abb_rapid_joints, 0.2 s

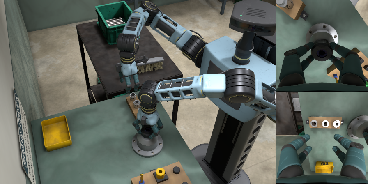R joints 142 64 -125 114 -65 94 146, 408 -281 173, 0 0 -100, 21 98 0, 60, tips 19 -38 131, 19 38 131, -19 38 131, -19 -38 131. L joints 134 -13 -134 76 -26 65 170, 455 -70 96, 0 0 -100, -44 90 0, 38, tips 19 27 130, 19 -27 131, -19 -27 131, -19 26 130. Torso joints 648. Base. Camera 898 502 1025, -41 -59 -70, -82 57 0
T_ROB_R: MoveAbsJ [142.5,63.6,-124.6,113.8,-65.3,94.5,146.1], vmax, fine, tool0;
T_ROB_R: g_MoveTo 59.5;
T_ROB_R: Set_thumb [18.6,-37.8,130.7];
T_ROB_R: Set_index [18.6,37.9,131.0];
T_ROB_R: Set_middle [-18.6,37.9,131.0];
T_ROB_R: Set_ring [-18.6,-37.6,131.0];
T_ROB_L: MoveAbsJ [134.1,-12.9,-134.4,75.7,-26.4,64.5,170.1], vmax, fine, tool0;
T_ROB_L: g_MoveTo 37.8;
T_ROB_L: Set_thumb [18.9,26.6,130.3];
T_ROB_L: Set_index [18.6,-27.4,130.6];
T_ROB_L: Set_middle [-18.6,-26.6,130.5];
T_ROB_L: Set_ring [-18.6,25.8,130.4];
Set_torso [647.9];
Set_base [0.0,0.0,0.0];

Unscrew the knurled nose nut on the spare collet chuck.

T_ROB_R: MoveAbsJ [142.5,63.6,-124.5,113.8,-65.2,94.5,146.2], vmax, fine, tool0;
T_ROB_R: g_MoveTo 60.1;
T_ROB_R: Set_thumb [18.6,-38.0,130.7];
T_ROB_R: Set_index [18.6,38.3,131.0];
T_ROB_R: Set_middle [-18.6,38.3,131.0];
T_ROB_R: Set_ring [-18.6,-38.2,131.0];
T_ROB_L: MoveAbsJ [137.0,-15.2,-137.9,75.9,-20.6,63.0,172.9], vmax, fine, tool0;
T_ROB_L: g_MoveTo 23.2;
T_ROB_L: Set_thumb [18.1,0.8,120.4];
T_ROB_L: Set_index [18.6,11.4,112.6];
T_ROB_L: Set_middle [-18.6,11.3,112.5];
T_ROB_L: Set_ring [-18.6,-10.9,112.5];
Set_base [-0.1,0.0,0.0];
